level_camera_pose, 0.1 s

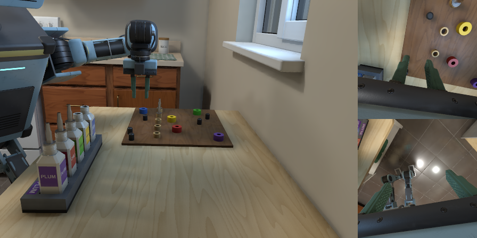R -540 112 454, 0 100 0, -60 0 -80, 110. L -126 239 956, -1 100 -1, 100 1 5, 32. Base. Camera 1153, 1 32 95, 100 -4 0
R365528363500600500440500420110 L469560489499600499600501505032 B500500500

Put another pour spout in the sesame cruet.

L475563503499600500600501505032
